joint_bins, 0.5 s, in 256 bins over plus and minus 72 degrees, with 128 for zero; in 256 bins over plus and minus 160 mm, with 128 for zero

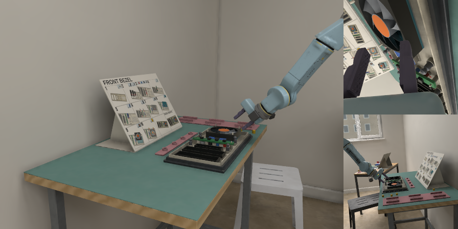R joints -27 28 -20 121 36 -14 -95, 610 54 71, 71 -13 -70, -67 18 -72, 43. Torso joints 418. Base. Camera 363 1166 352, 45 -87 -21, -89 -46 0

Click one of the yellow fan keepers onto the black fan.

163 131 145 99 112 206 112 125 128 128 128 128
